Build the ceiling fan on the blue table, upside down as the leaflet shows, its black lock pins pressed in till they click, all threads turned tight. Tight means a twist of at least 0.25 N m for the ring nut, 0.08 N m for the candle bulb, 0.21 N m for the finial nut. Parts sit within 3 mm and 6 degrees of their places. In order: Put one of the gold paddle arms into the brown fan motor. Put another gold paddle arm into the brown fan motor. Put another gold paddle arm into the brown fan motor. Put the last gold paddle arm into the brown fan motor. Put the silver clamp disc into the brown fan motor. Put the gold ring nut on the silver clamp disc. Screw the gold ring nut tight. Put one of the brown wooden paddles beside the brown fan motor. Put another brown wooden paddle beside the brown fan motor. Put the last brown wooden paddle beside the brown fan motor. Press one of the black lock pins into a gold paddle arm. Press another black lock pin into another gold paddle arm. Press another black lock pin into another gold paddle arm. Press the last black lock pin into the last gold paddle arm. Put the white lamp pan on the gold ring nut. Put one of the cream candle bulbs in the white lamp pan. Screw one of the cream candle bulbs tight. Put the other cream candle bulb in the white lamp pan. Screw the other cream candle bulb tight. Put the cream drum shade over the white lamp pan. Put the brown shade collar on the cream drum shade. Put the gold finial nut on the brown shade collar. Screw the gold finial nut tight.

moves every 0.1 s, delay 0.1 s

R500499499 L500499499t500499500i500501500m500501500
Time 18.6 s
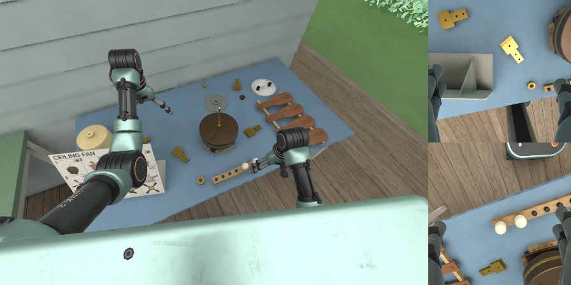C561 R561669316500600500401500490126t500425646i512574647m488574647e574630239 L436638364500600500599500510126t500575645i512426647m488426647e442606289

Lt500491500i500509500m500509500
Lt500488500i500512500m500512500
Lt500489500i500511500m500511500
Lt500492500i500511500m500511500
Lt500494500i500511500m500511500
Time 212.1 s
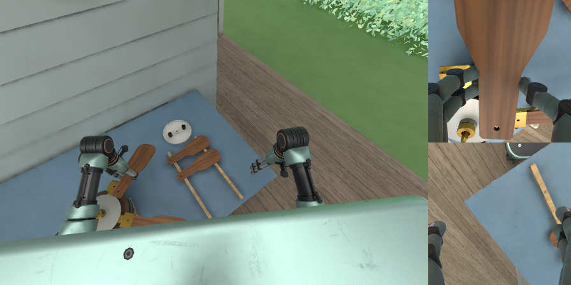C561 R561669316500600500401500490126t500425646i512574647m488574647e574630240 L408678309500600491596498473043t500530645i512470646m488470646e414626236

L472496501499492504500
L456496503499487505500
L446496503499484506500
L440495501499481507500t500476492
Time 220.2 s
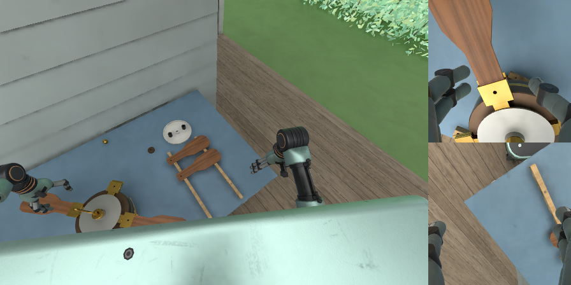C560 R561669316500600500401500490126t500425646i512574647m488574647e575630240 L344680290493600494565509576070t500544645i512457646m488457646e376595224

L544498531501537498500
L547500533503536498500
L550500533504536498500
L553501532504537498500
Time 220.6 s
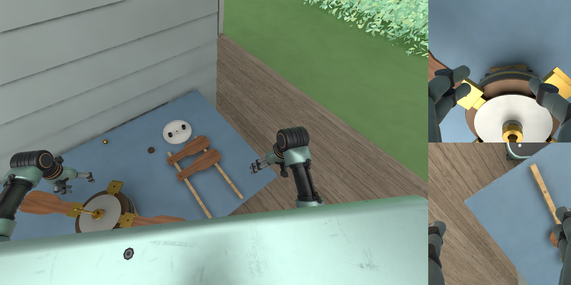C560 R561669316500600500401500490126t500425646i512574647m488574647e575630240 L364680305494600500595505531070t500544645i512457646m488457646e384606228

L554503530504537500500
L554506526504536501500
L555510519503534501500
L557516513503532501500
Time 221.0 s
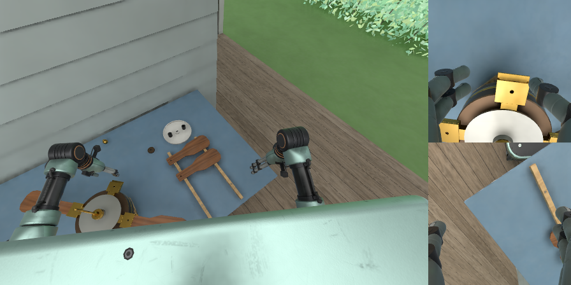C561 R561669316500600500401500490126t500425646i512574647m488574647e574630240 L387683316496600508597506477070t500544645i512457646m488457646e400619233

L557522505501529500500
L554526498499525500500
L551529492497522500500
L546529486495518500500
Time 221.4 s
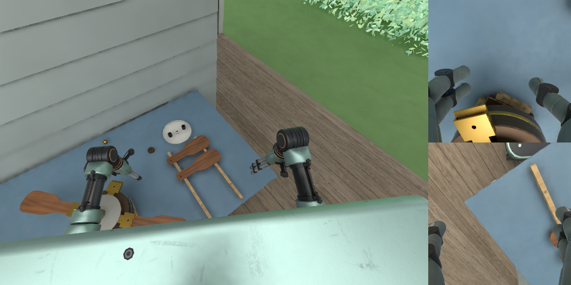C561 R561669316500600500401500490126t500425646i512574647m488574647e574630240 L411694317499600508581505442070t500544645i512457646m488457646e420628233

L537525485494512500500
L526519487495507500500
L515512491496504500500
L506504495
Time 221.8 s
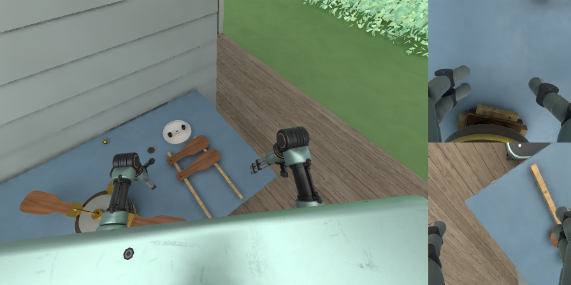C561 R561669316500600500401500490126t500425646i512574647m488574647e574630240 L423703311500600500573500431070t500544645i512457646m488457646e432630233

L501500498
hold
hold
hold
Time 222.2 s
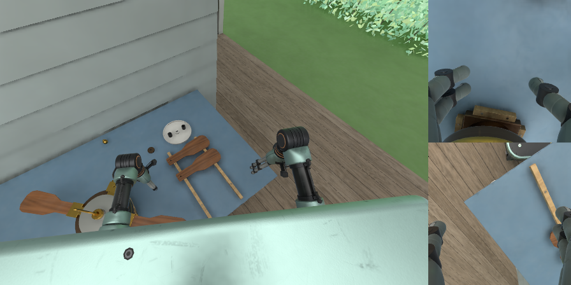C561 R561669316500600500401500490126t500425646i512574647m488574647e574630240 L423704311500600500573500431070t500544645i512457646m488457646e432630233

hold
L499500499
L498500499
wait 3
B501496497
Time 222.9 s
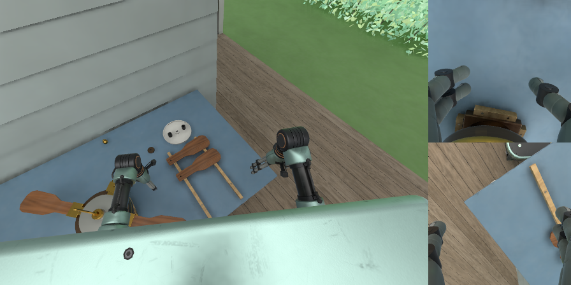C561 R561669316500600500401500490126t500425646i512574647m488574647e574630240 L423704311500600500573500431070t500544645i512457646m488457646e432630233

B505485488
B511471475
B515459465
B517452460
